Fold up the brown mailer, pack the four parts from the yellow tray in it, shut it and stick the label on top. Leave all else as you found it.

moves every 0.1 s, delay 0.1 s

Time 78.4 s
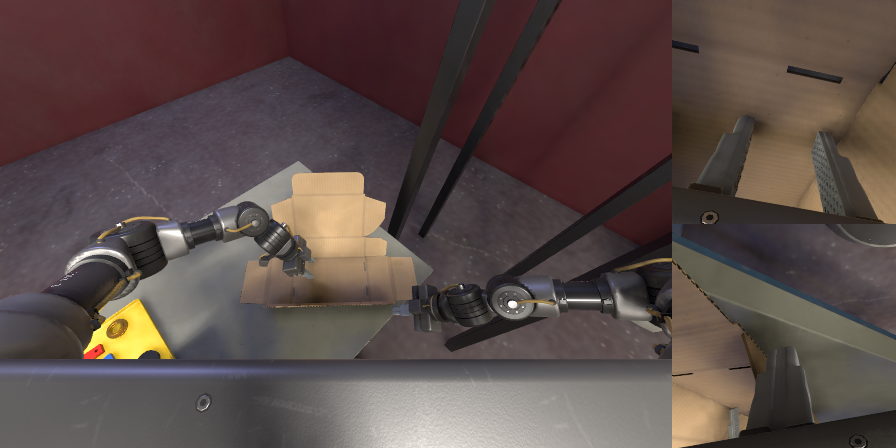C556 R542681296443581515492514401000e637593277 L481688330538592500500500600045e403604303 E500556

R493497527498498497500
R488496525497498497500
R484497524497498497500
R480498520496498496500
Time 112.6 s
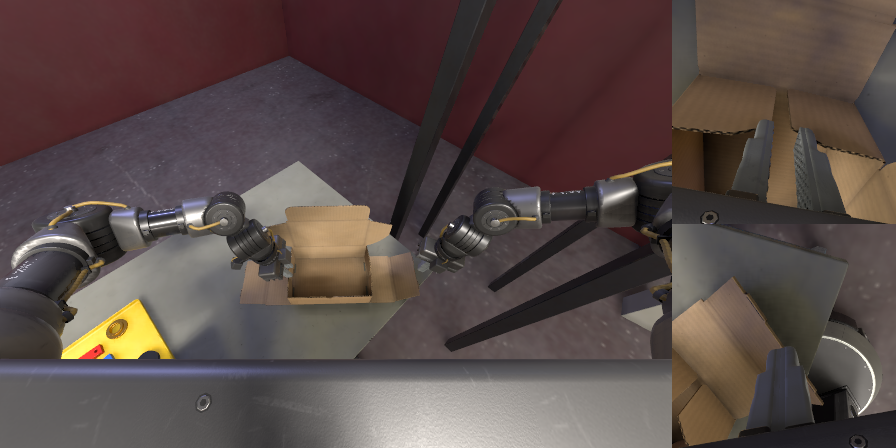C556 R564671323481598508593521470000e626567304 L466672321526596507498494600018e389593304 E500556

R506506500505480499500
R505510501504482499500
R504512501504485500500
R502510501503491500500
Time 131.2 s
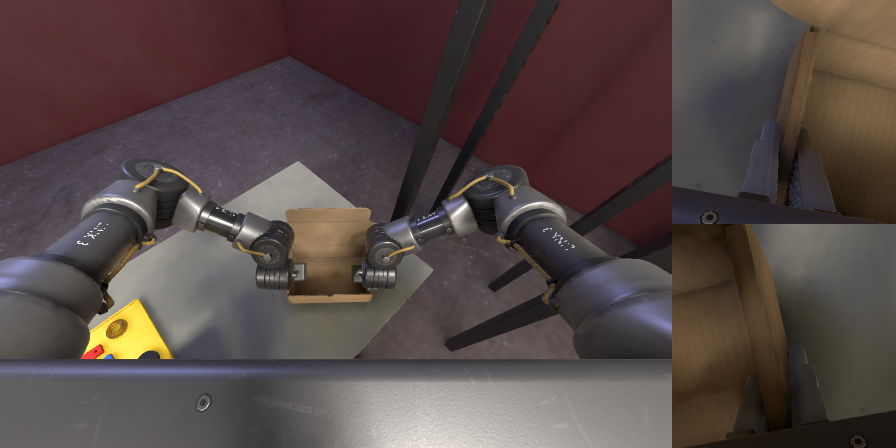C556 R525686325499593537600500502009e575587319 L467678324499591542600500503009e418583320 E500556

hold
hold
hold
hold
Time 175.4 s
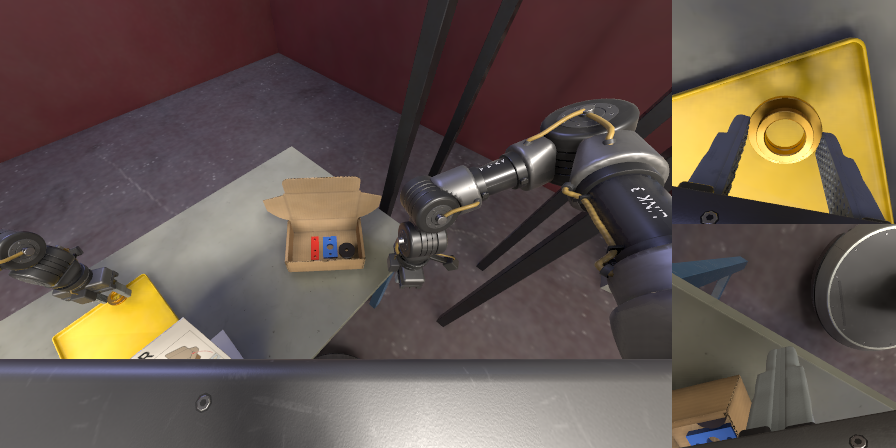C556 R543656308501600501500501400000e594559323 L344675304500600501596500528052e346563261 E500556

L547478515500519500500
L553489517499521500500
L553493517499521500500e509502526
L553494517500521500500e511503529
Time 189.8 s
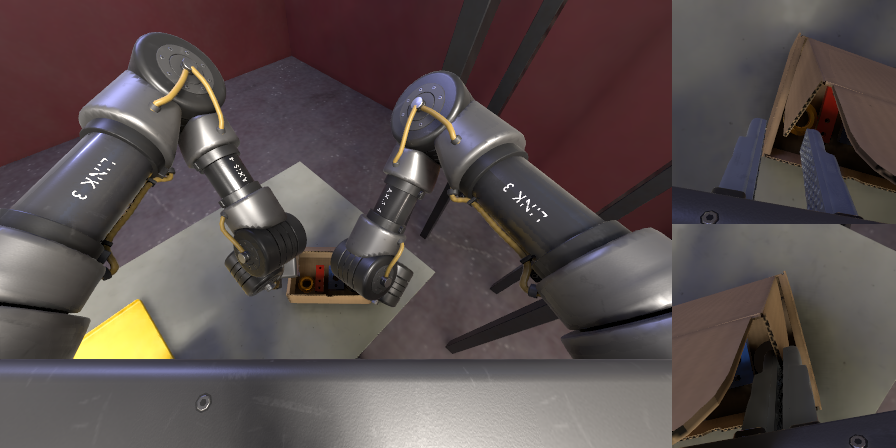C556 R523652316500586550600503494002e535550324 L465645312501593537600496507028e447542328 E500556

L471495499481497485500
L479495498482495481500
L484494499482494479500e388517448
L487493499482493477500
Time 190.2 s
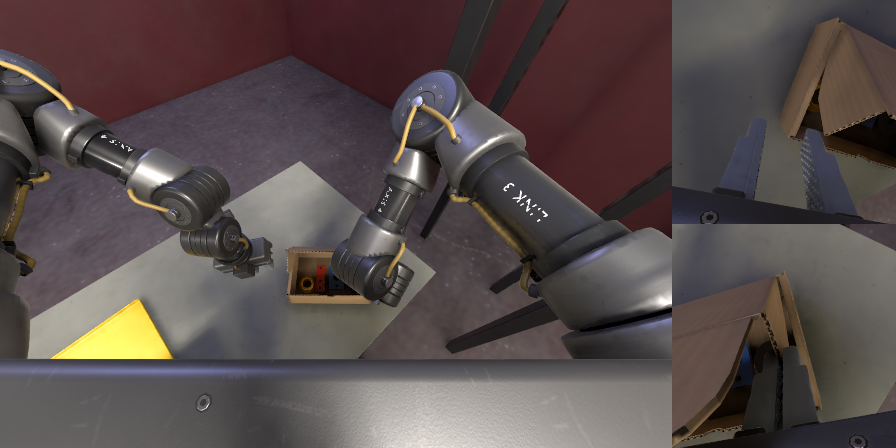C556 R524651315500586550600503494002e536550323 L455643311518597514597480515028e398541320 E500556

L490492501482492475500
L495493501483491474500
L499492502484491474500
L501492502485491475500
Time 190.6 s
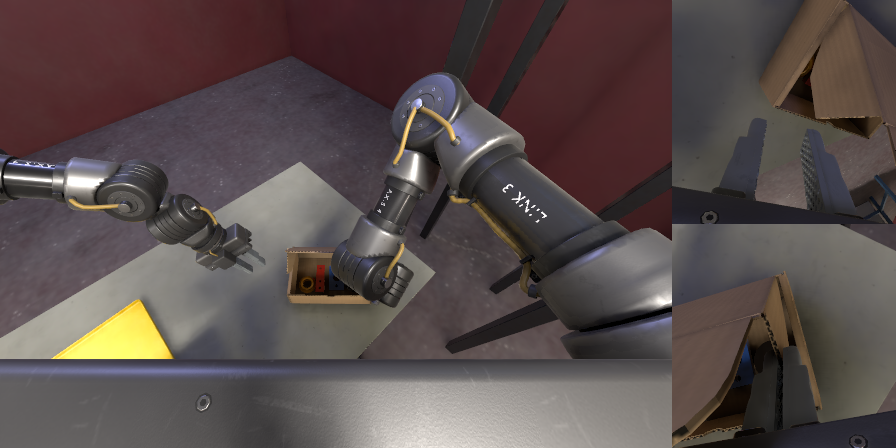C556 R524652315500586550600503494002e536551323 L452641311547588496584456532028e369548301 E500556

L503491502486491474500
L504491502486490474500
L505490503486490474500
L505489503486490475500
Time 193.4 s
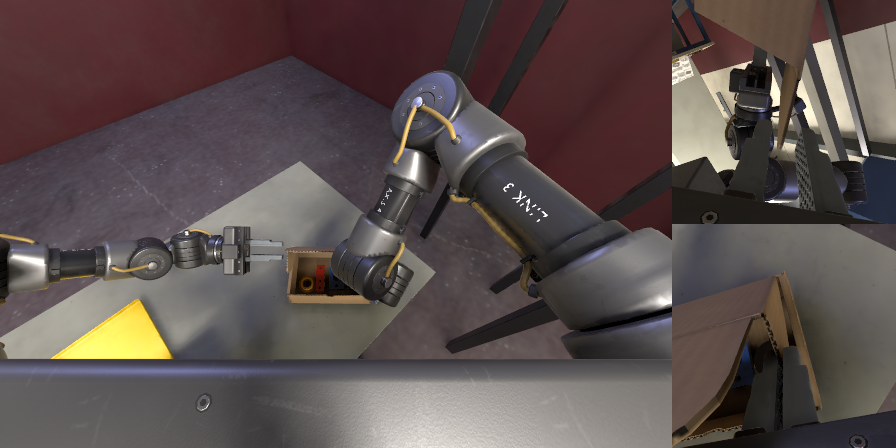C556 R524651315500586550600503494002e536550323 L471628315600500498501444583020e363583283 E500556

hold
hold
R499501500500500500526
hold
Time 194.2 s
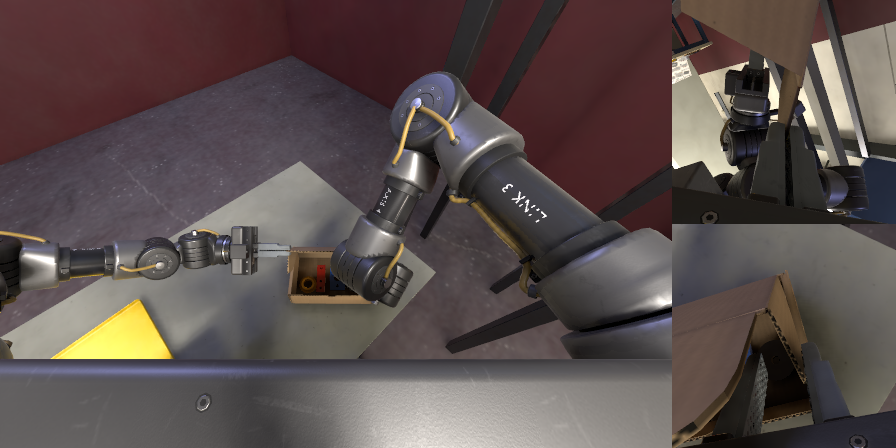C556 R524652315501586550600503493028e536550323 L474628315600500499501444583002e364585284 E500556

R501497498499500500500
R500487492496500500500
R504478487492501500500 L501501499501500500500
R520479488486501500500 L501503496506500500500
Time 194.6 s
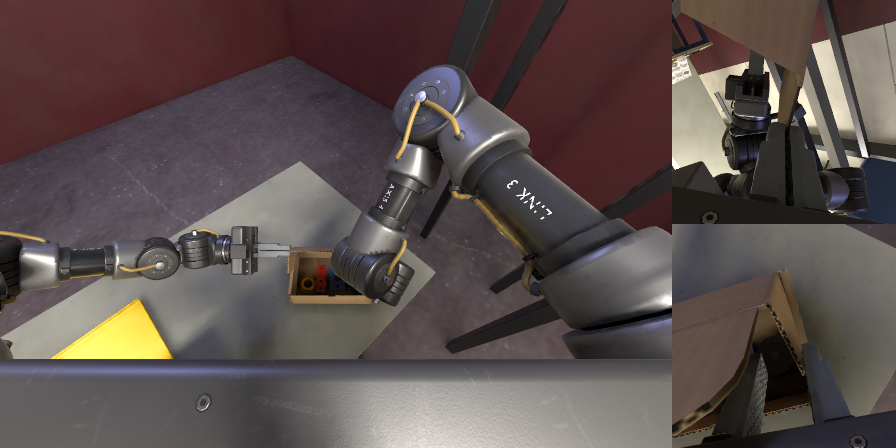C556 R524649314501588548600503493028e537549323 L474628315600500499501444583002e364585284 E500556

R539487493482501500500 L501505493513500500500
R553494497479500501500 L501510488525500500500
R553498494480499502472 L501514485535501500500e502502501
R531506478487497507500 L501519483543501500500e504504502
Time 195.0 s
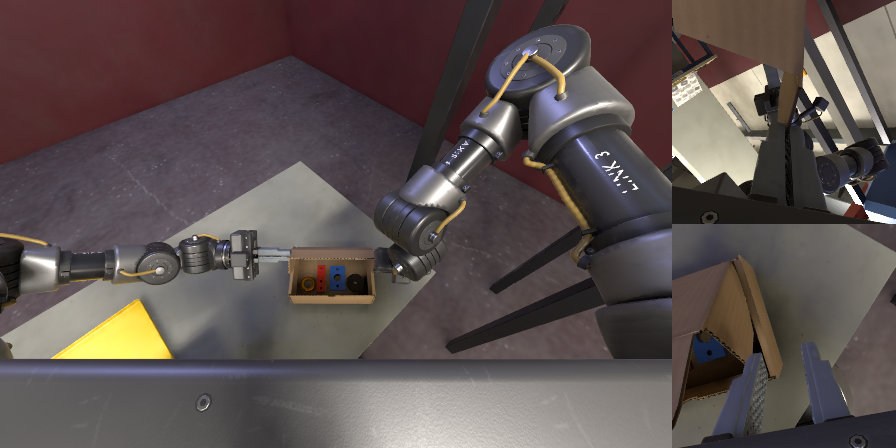C556 R538644311501596526600501491028e566540327 L474631312600500499500427568002e364585283 E500556

R504514461495494512500 L500522483547500500500e506507503
R484519452499493514500 L499525485549500500500e507509503
R475518455501493514500 L498526487550500500500e509511504
R464515467501495510500 L499526491551500500500e511512505
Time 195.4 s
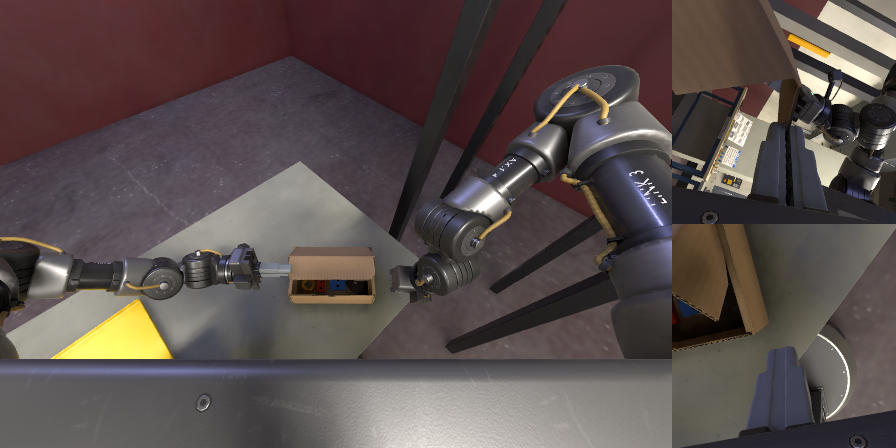C556 R539649297485597518599515499000e587550326 L474639306600500499500401512002e366588284 E500556

R454511481500497506500 L500526495551500500500
R446507493500498503500 L500524498550500500500
R443505500 L499524500549501500500
R444505504e439494498 L499521501545500500500
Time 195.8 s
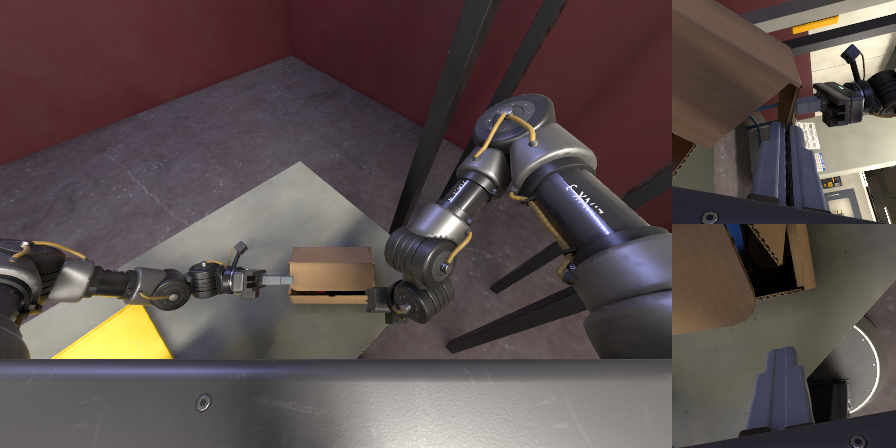C556 R522653290477595518597523503000e570560327 L474649304600500499499414448002e370592285 E500556

R447505507e451496497 L500517502539500500500
R455505515e472498497 L500512502529500500500
R463505522 L501508502520500500500
R475504525 L501504501510500500500
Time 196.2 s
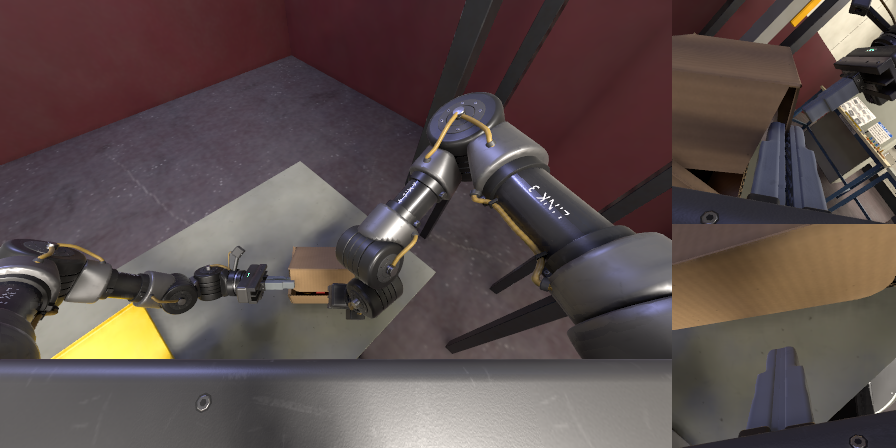C556 R503655294477596518597523503000e552559326 L474655305600500499499447415002e375596287 E500556

R484504521
R492502512
hold
hold
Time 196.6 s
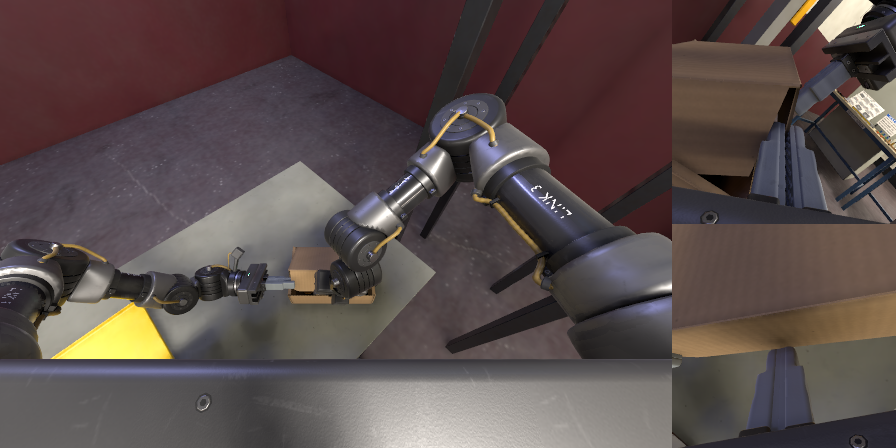C556 R497657301477596518597523503000e552559326 L474655305600500499499451413002e375597287 E500556

hold
L502499499498500500510
L502498498496500500509
L497499498496500500500
L487500499
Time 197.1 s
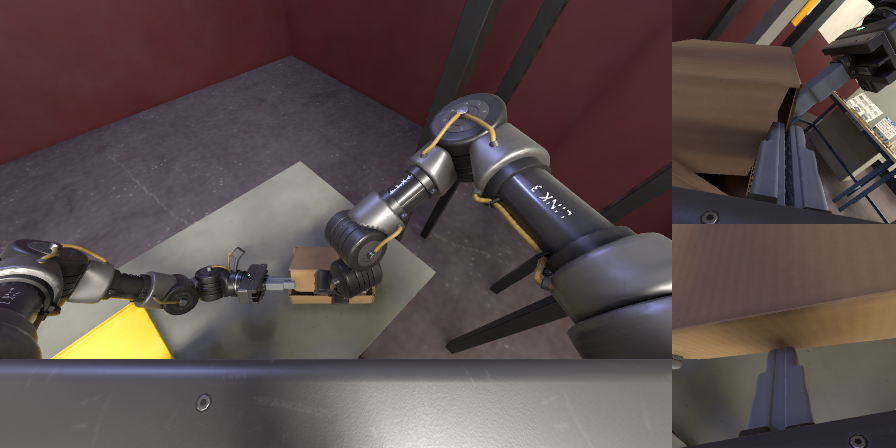C556 R497657301476595518597524503000e552559326 L474655305600500499499449414009e375597287 E500556

L475501500
R500501501 L468501504500500501540
L474503521495502503540
L485506541491504505540
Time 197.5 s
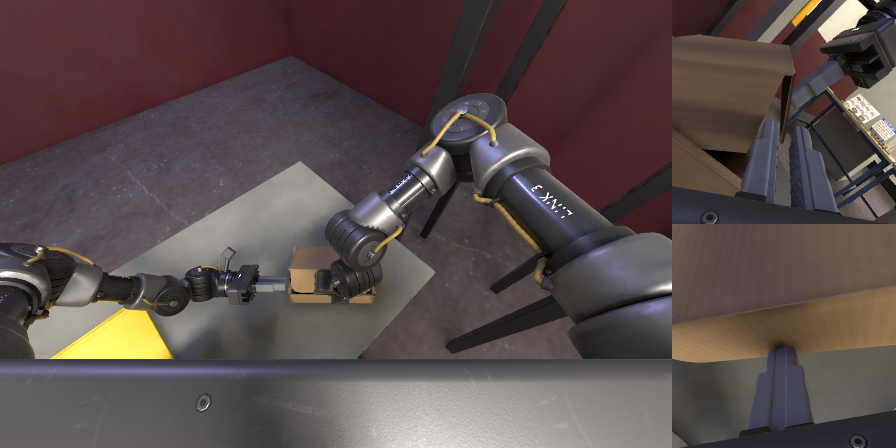C556 R497656301476595518597524503000e552559326 L466655305600500499500447415011e371595285 E500556

L494507554488506506540
L496508558487506507540
L496508557487506508540
L498508554488506508538
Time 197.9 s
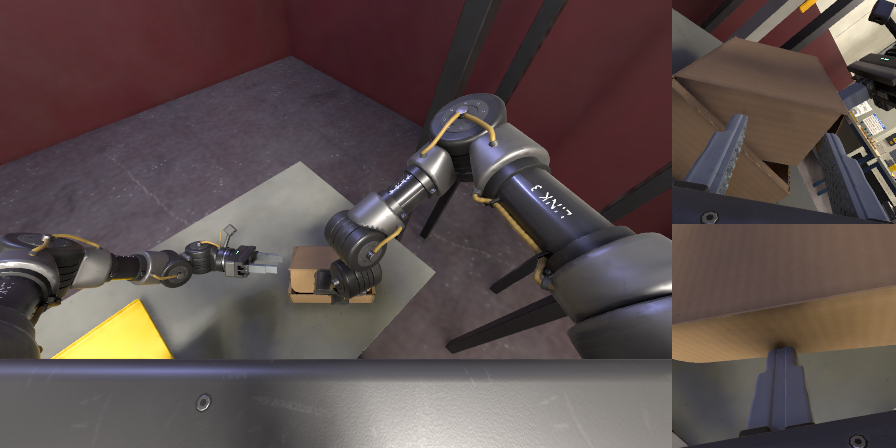C556 R496656301476595518597524503000e552559326 L462658323599507492498436423063e376594291 E500556

L515506542490505506500
L534504528493503504500
L548502514
L549501505
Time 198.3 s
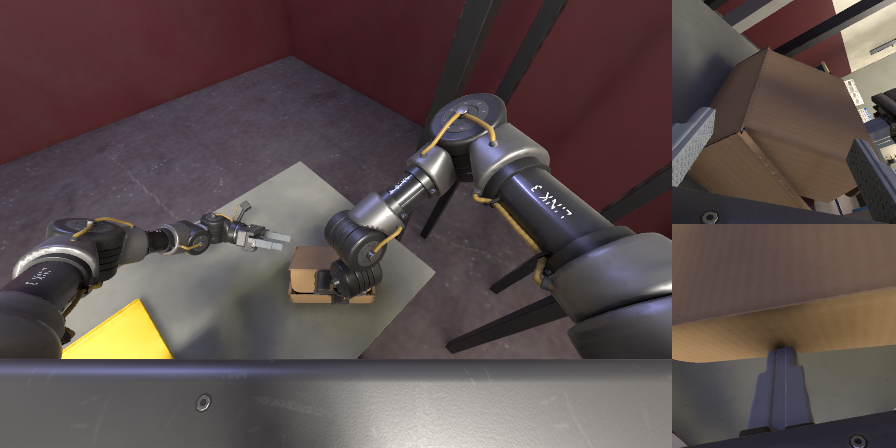C556 R497656301476595518597523503000e552559326 L467660339598513484499426433101e390597300 E500556

L543501500
L533500499
L520500500
hold
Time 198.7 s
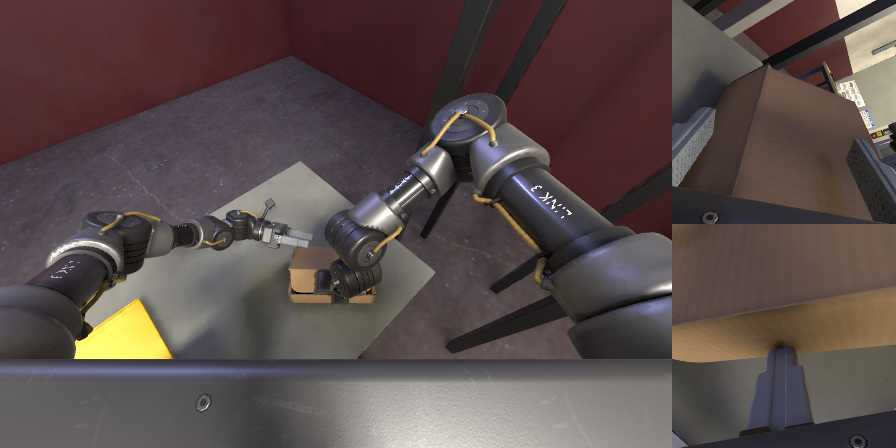C556 R496656301476595518597524503000e552559326 L483660341598514483499425434101e398599304 E500556

hold
hold
hold
hold
L500504492501500500490
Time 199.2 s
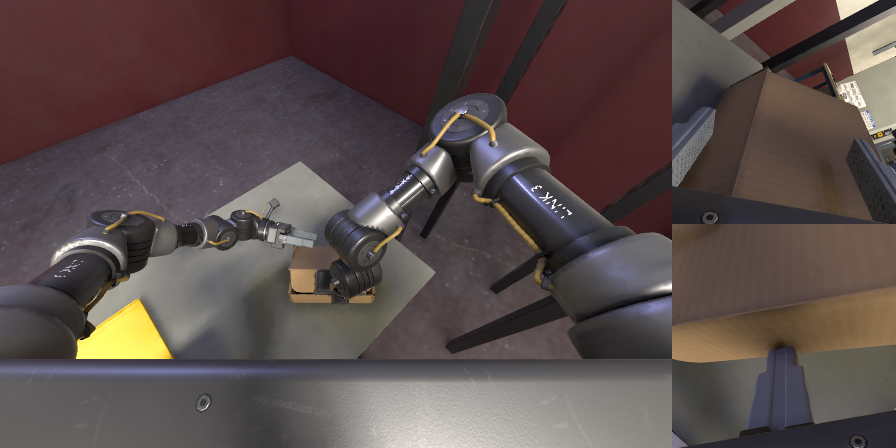C556 R497656301476595518597524503000e552559326 L485660341598514484499425433101e399599305 E500556

L501508485
L501509483502500500500
R501501501 L501506488503500500500
R502505501 L500504492503500500500
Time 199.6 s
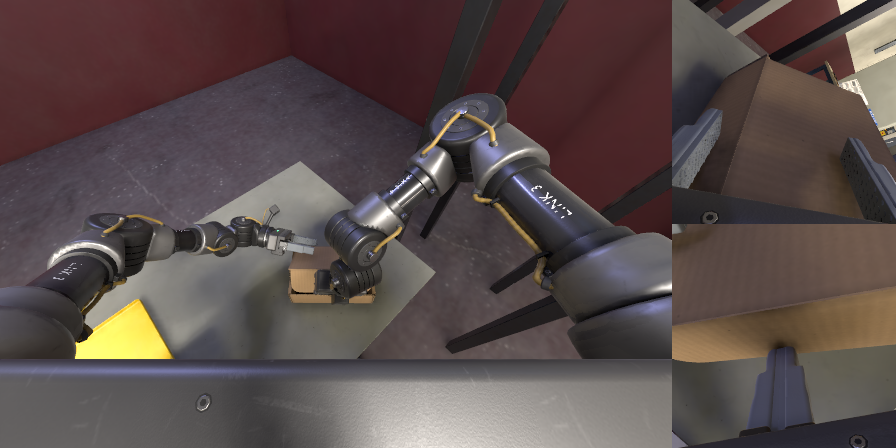C556 R497656301476595518597524503000e552559326 L485663336598514484499427432091e398600303 E500556

R504510502 L500503495504500500500
R504513505 L500502497504500500500
R503512507 L500502497504501500500
R502511507 L500501497505501500500
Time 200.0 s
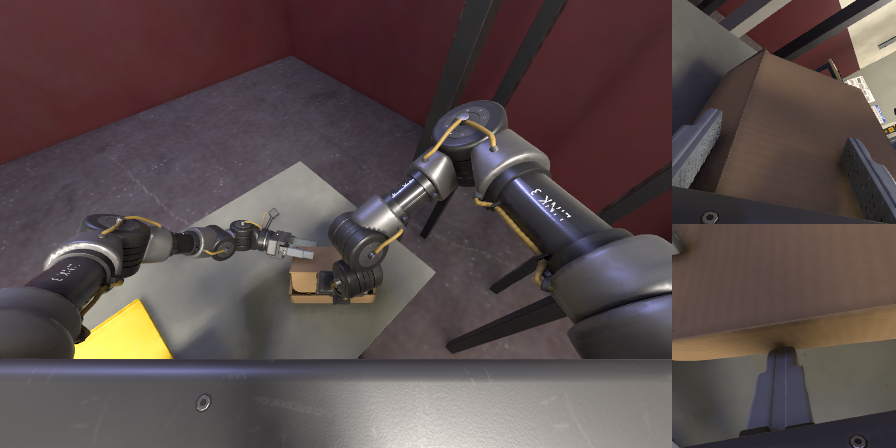C556 R497660302476595518597524503000e554562326 L485664334598515485499431428091e397600303 E500556

R501510505 L500502497506500500500
R500510503 L500502497507500500500
R500508500 L500503497507500501500
R500507498 L500503497507501501500
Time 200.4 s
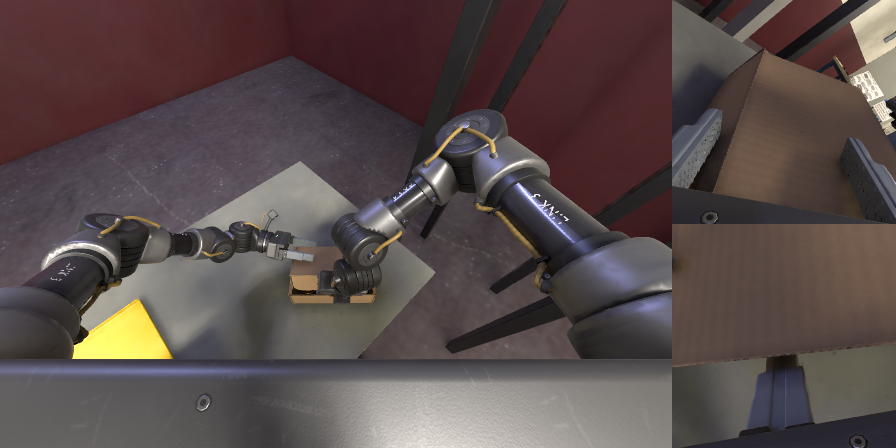C556 R498663303476596518597523503000e556565326 L485664333598516486499437423090e396599303 E500556

R499506497 L501503496508501500500
R499504496 L501503496508500500500e502498502
R499501495 L500504496509500500500
R500498491 L500504497511500500500
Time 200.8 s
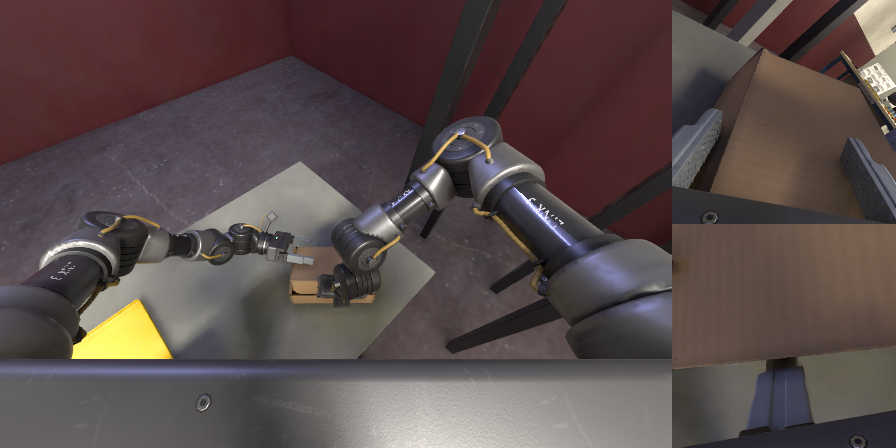C556 R498665302476596518597523503000e555568325 L485665333598517488500445417091e396599303 E500556

R502496487 L500505497512501500500
R515491481e497494501 L500506497513501501500
R530485479e506488503 L500507497514501501500
R543481485 L500506498514500501500
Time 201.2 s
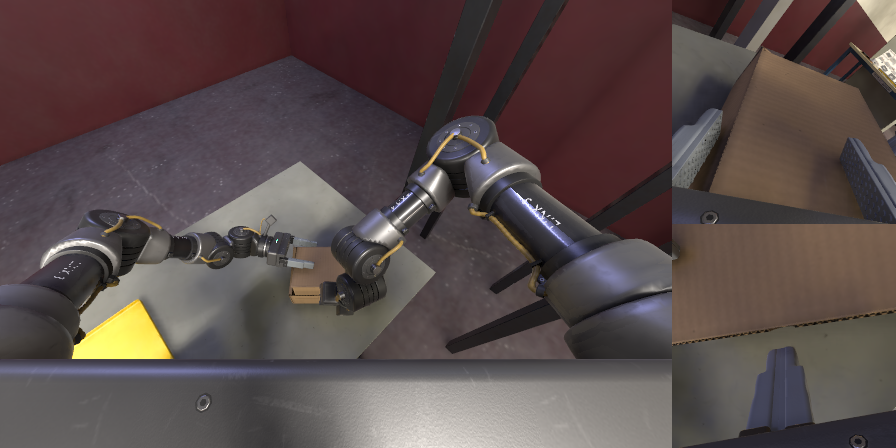C556 R501663296476595518597524503000e554567325 L485667332598519490499458409091e396598303 E500556

R548481494 L500506499514500500500
R549483503 L500505499512500500500
R548485506 L500505500511500500500
R544486507 L500504500509500501500
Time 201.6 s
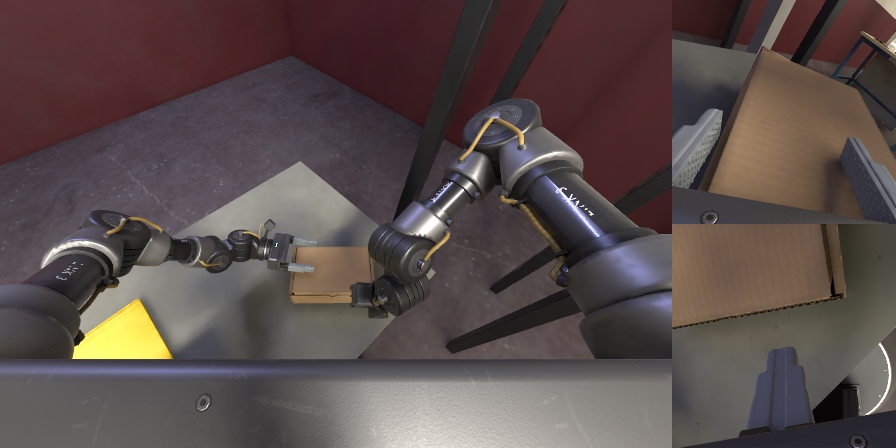C556 R519656294476595518597524503000e567562327 L485668331598519494499474404091e396598303 E500556

R539487505 L500504500508500501500e498502497
R531490505
R522493504
R512496502
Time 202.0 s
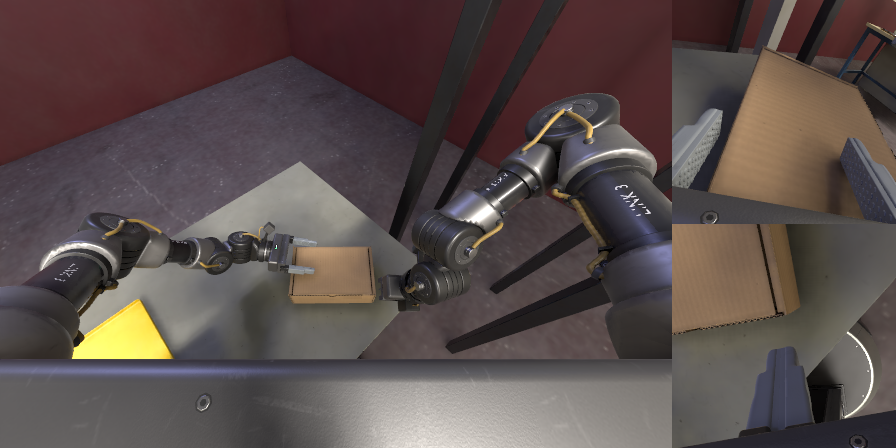C556 R533652296476595518597524503000e589558325 L485669331598520495499482402091e395599303 E500556

R505498501
hold
hold
hold
hold
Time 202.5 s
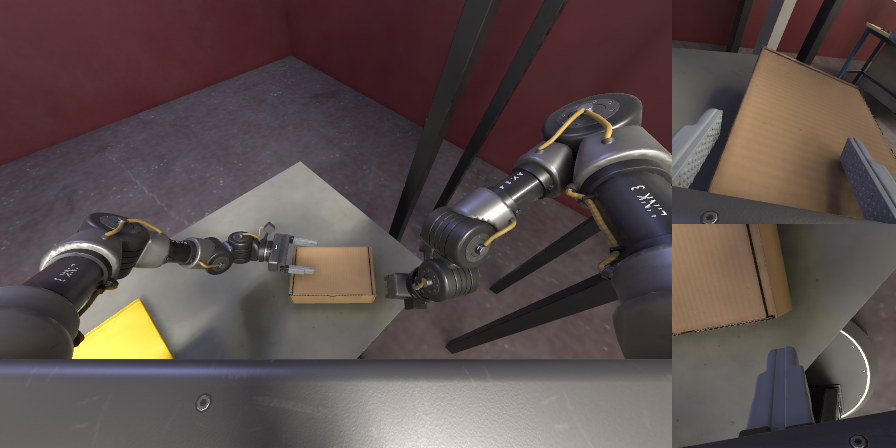C556 R535651297476595518597524503000e594557323 L485669331598520495499482402091e396599302 E500556

R500501501
hold
R500500501
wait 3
L497487502500500500460
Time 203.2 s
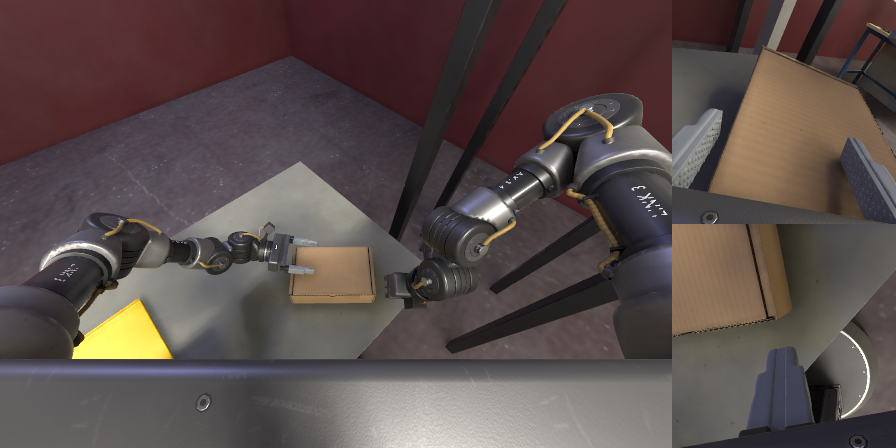C556 R535651297476595518597524503000e595557323 L485669331598520495499482402091e396599302 E500556

L491472503499498499460
L480458503497494495460e461476491
L469456499494490492460
L459455498492486489462
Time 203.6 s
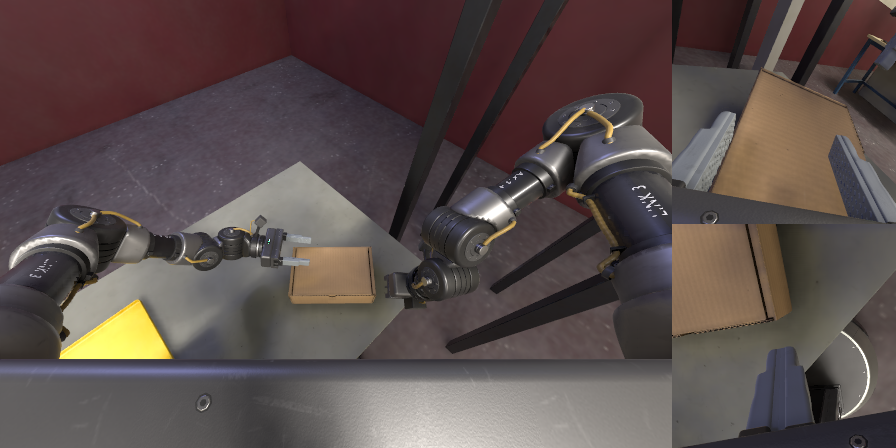C556 R535651297476595518597524503000e594557322 L480658332599517500503479402065e388593302 E500556

L455456499490484488500
L453459502489482486500
R499500501 L452460504488482485500
R495498504499503499500 L451462505488481484500
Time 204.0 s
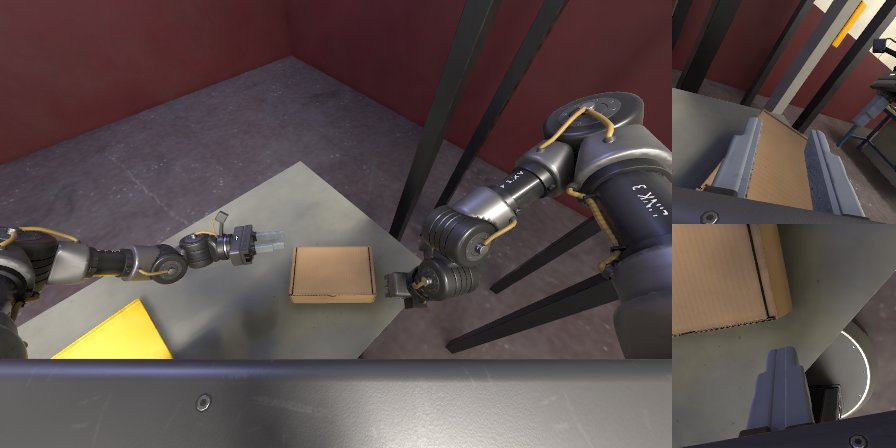C556 R535650297476595518597524503000e595557323 L464642332598503520520465409034e370588289 E500556

R488496508497507498500 L450461505488481484500
R483494511496510497500e463478510 L449462505488480484500
R480493512496511497500e462477509 L448463505488480484500
R480492514496512497500e465478506 L447463504487480484500
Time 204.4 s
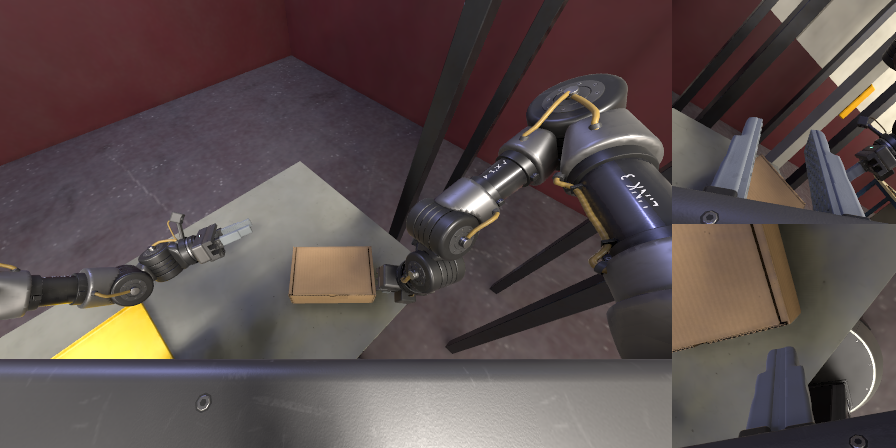C556 R530649300480597517598521493000e586552326 L445627334589489545533445423034e357585272 E500556

R481493514496512498500e470480504 L448464504487480484500e480481468
R482493513496511498500 L447466502488480485500e482478470
R481492513496511498500 L445468501488479484500
R481493513496511497500 L443473498487479484500
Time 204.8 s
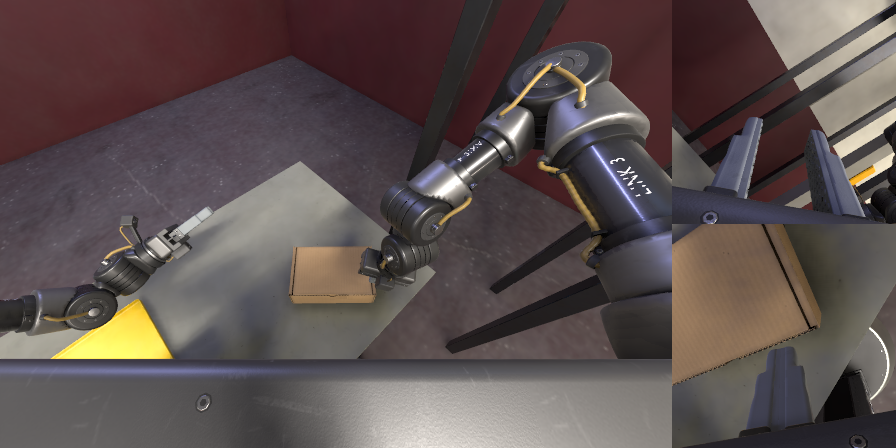C556 R523646305486598514596517477000e574544327 L424614335571483569538427443034e349577259 E500556

R480493513496512497500 L442476495487479484500
R480493513496512497500 L440478494487479484500
R480492513496512498500 L441480493488479484500
R482493513496511498500 L442480493488479484500
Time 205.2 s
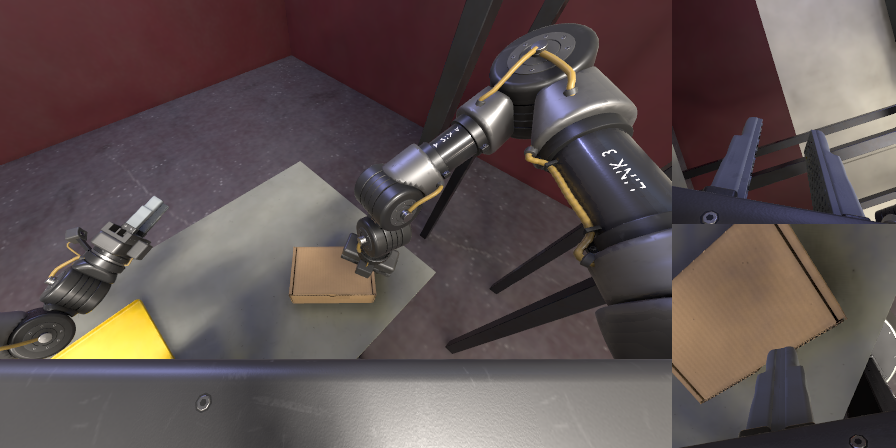C556 R515643310492599510591512461000e566540328 L402605334545485588533411468034e344568247 E500556

R481493513496511498500 L442480492487479484500
R481493512496511497500 L442480492487479484500
R480492512496511497500 L441480491487479484500
R482493512496511497500 L445483491488480485500
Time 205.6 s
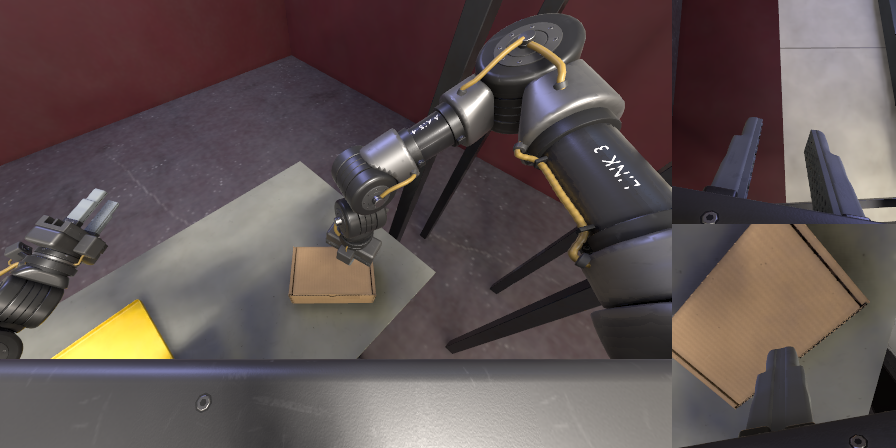C556 R508641315496600506585506448000e559537327 L379597331517495598518402491034e341555237 E500556

R484494511496510498500 L450484492489482487500
R487495509497508499500 L461488494491486490500e502471474
R490496507498506499500 L471490495493489493500e503478479
R494498504499504499500 L484494496496494496500
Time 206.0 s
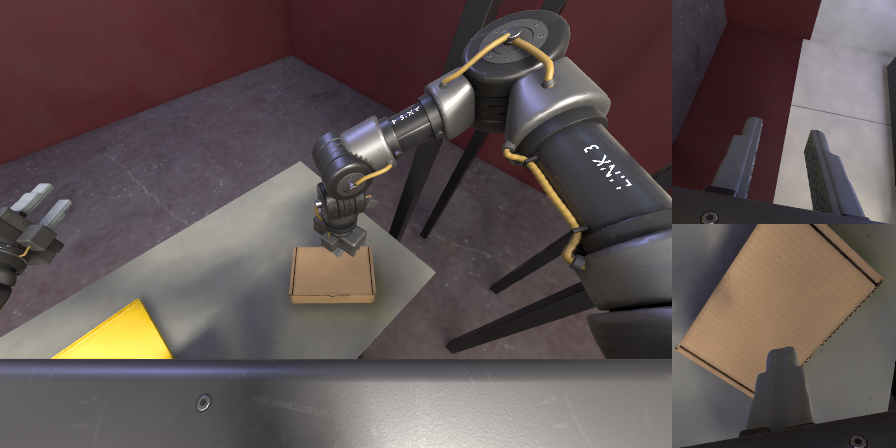C556 R502638319499600501578501437000e554536326 L361592328495507600502400508034e341541227 E500556

L493498498
R499500500
hold
hold
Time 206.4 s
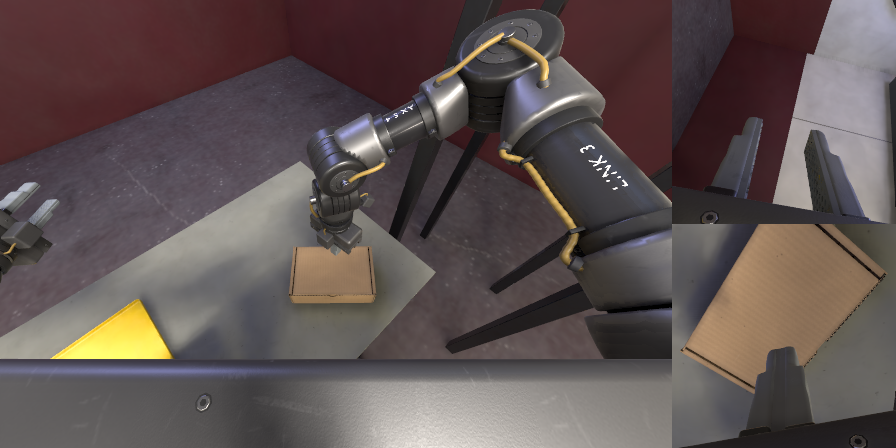C556 R501638320500600500576500435000e552536326 L358591327492510599499401510034e342538224 E500556

B498500501
B492500504
B483500507
B474500511
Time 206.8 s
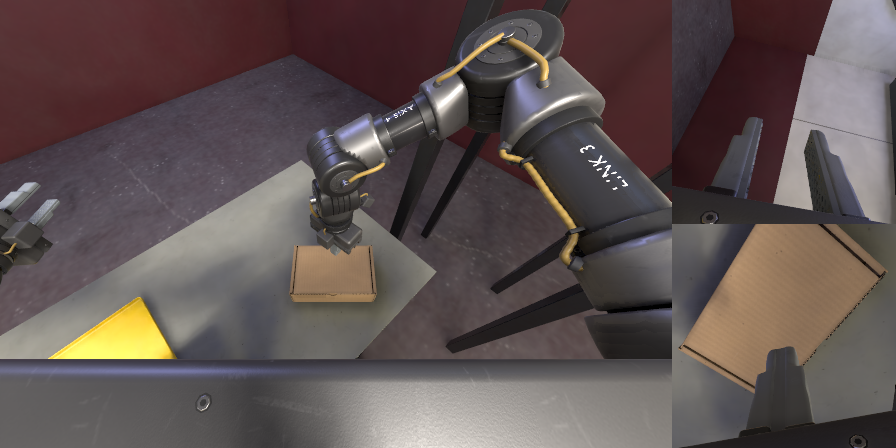C556 R500638319500600500576500435000e552536326 L358591327492510599499401510034e341538224 E500556

B465500514
B457499518
B449499521
L500499497 B443499523
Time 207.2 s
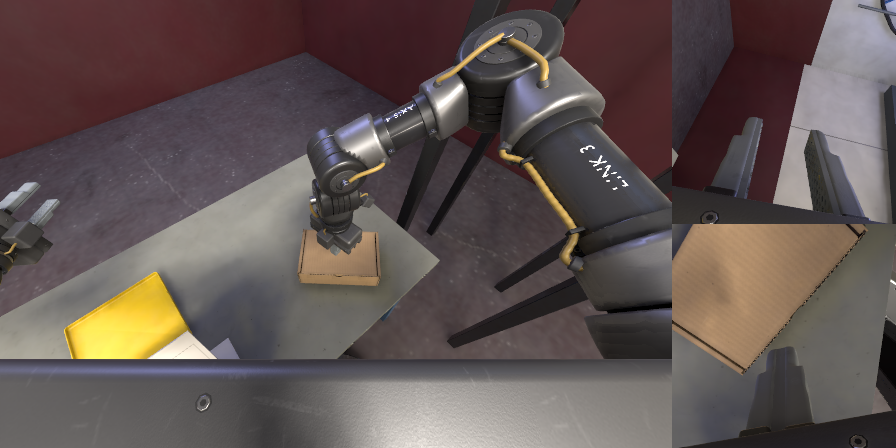C556 R500638320500600500576500435000e553536328 L358591327492510599499401510034e342538228 E500556

R500499499 L500499498 B437499525
B433498529
B430498531
B428498531
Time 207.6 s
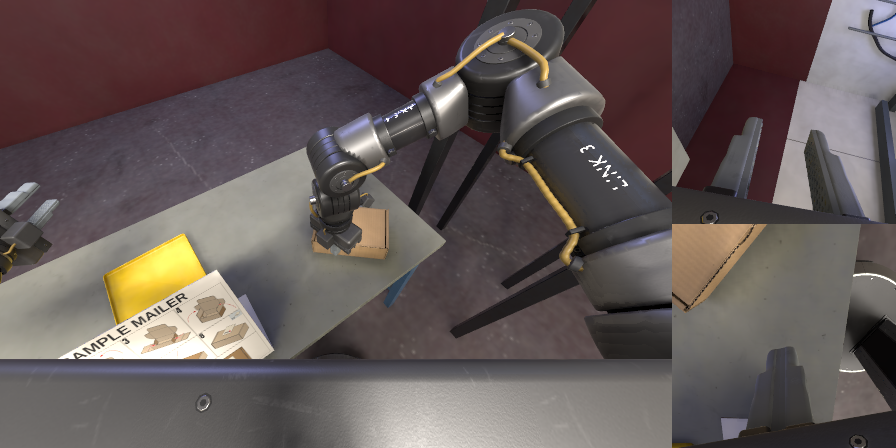C556 R500638320500600500576500435000e553536329 L358591327492510599499401510034e342538229 E500556

L501499499500499500500 B427498531
B427498532
B429498531
B433498529
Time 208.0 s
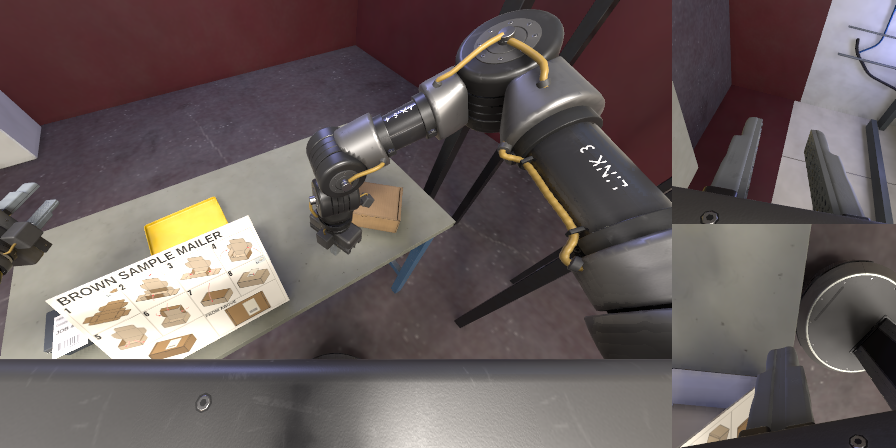C556 R500638320500600500576500435000e553536329 L358590327491510599499401510034e342538229 E500556

B436498527
B441499524
B448499522
B455499520
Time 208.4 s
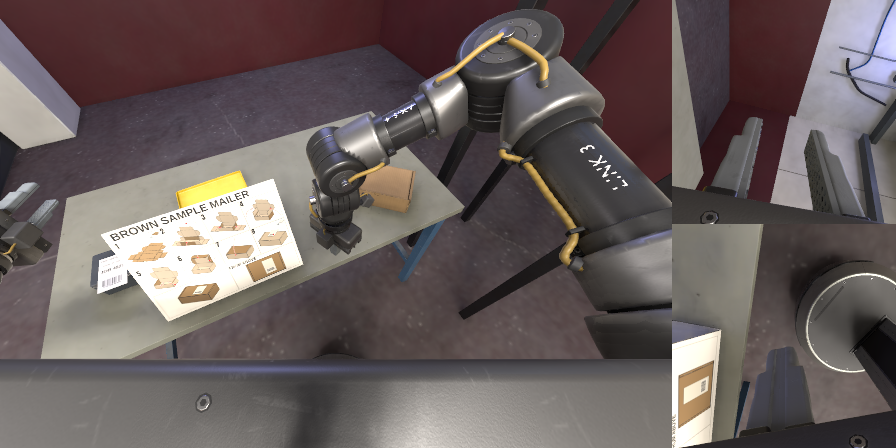C556 R500638320500600501576500435000e553536329 L358590327491510599499400510034e342538228 E500556

L501501503 B463499517
R501501502 L501501503 B472499511
B481500507
B490500503
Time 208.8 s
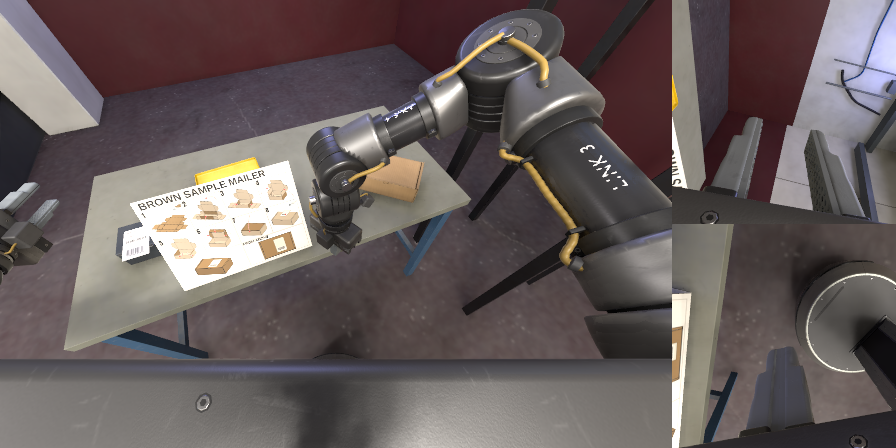C556 R501638320500600501576500435000e552536328 L358590327491510599499400510034e342538227 E500556

hold
hold
hold
hold
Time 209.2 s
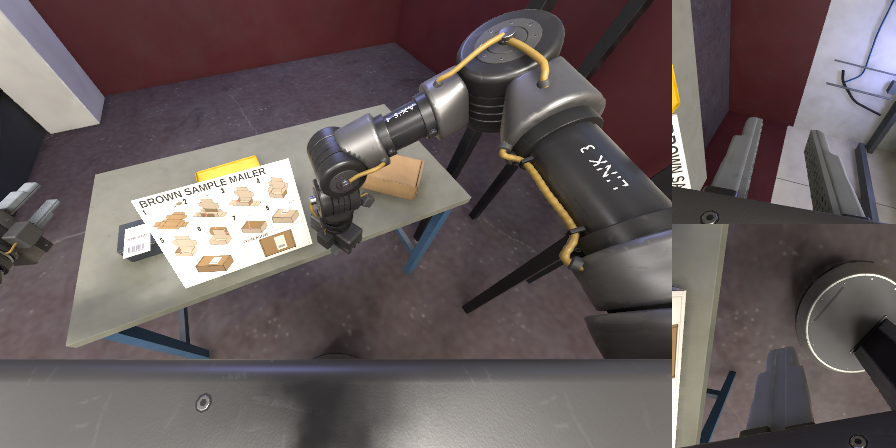C556 R500638320500600500576500435000e552536326 L358591327491510599499401510034e341538224 E500556

hold
hold
hold
hold
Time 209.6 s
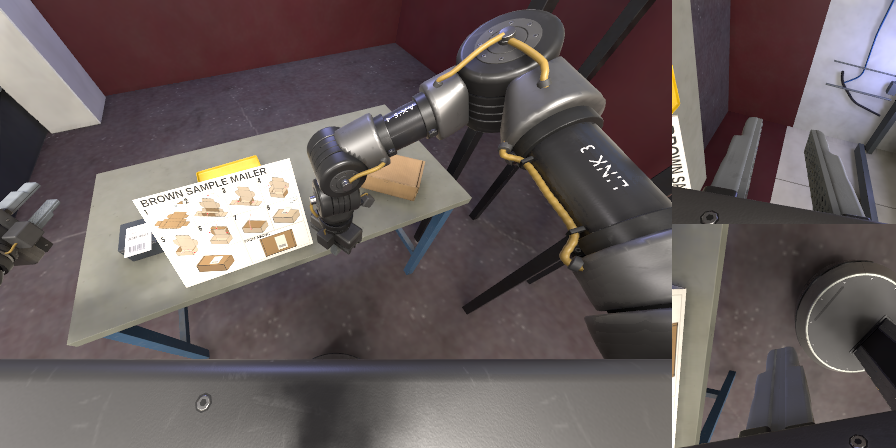C556 R501638320500600501576500435000e552536327 L358590327491510599499401510034e342538224 E500556

L498514499500499500500
L495530497
L493546495500498499500
L491552495500497499500
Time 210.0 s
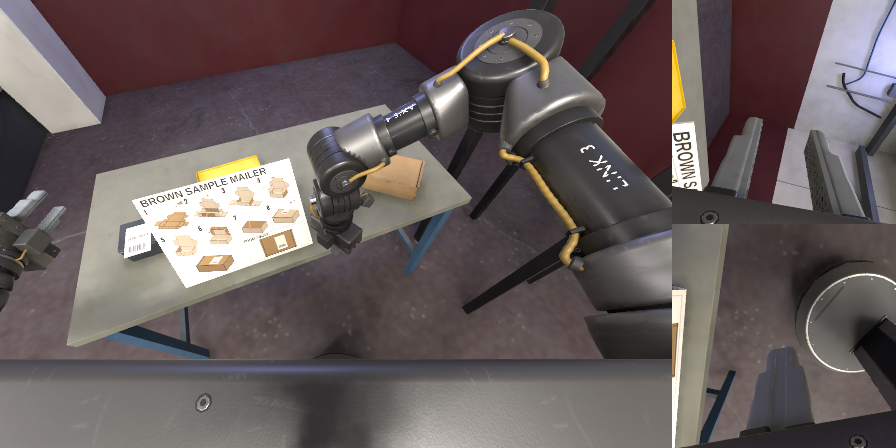C556 R500638320500600500576500435000e552536326 L357597327490510599499401510034e341541227 E500556

L491556494500497499500
L491556494500497500500
L491557494500497500500
L492556494500497499500
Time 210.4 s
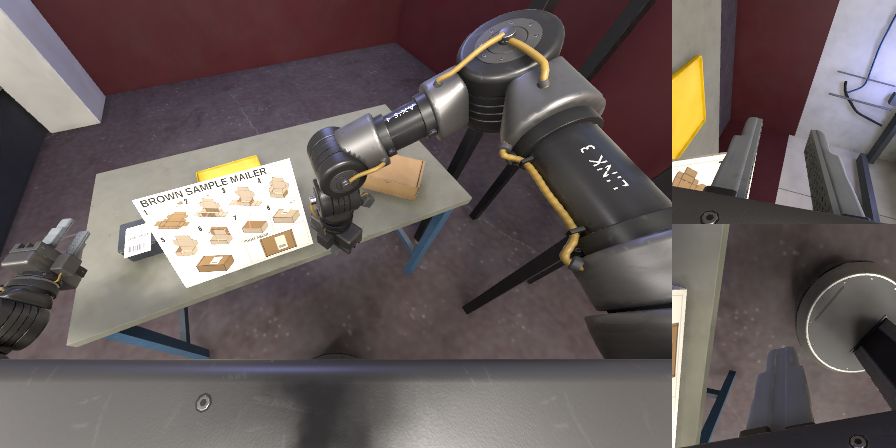C556 R501638320500600500576500435000e552536326 L353619324487510599498401510034e341556236 E500556

L492552494500497499500
L493548495500497499500e511542507
L494538496500497500500e510535500
L495529496e508526495
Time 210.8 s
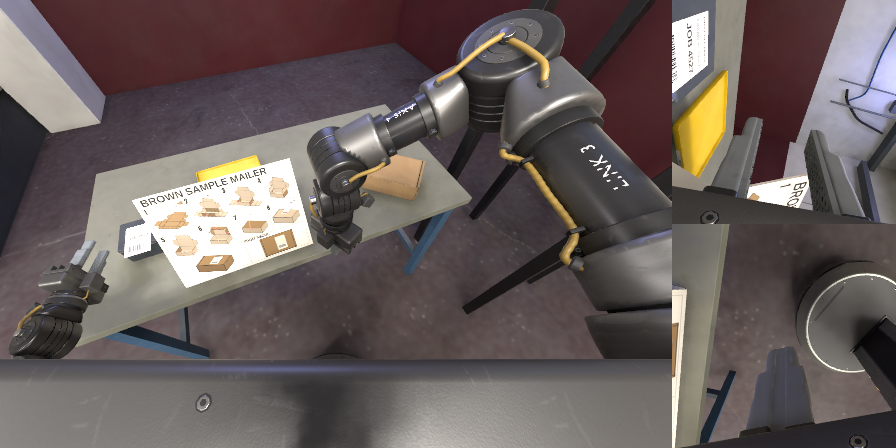C556 R501638320500600500576500435000e552536326 L350638322484510598496401510034e345573243 E500556

L497515497500498500500
hold
L500501500
hold
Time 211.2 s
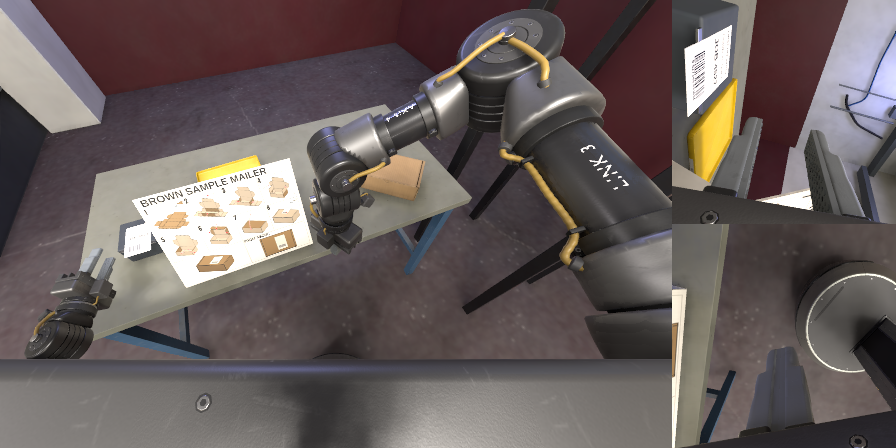C556 R501638320500600500576500435000e552536326 L349644322482510598496401509034e347581242 E500556

hold
L500511503500500500496
L500524505501500501500e511526497
L500538507502501501500e519542493
